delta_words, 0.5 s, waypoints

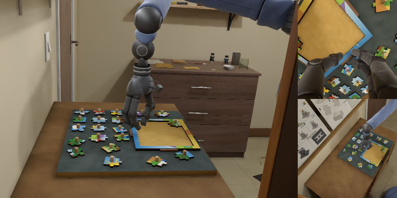R -6 428 1072, 1 100 0, -65 1 -76, 22, tips 0 -23 177, 15 21 178, -15 21 178. Base. Camera 510, 2 30 95, 100 -7 0

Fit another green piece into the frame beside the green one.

R left 89 down 8 near 95 cw 35 tipleft 1 open 1t500500500m500500500 B500500500
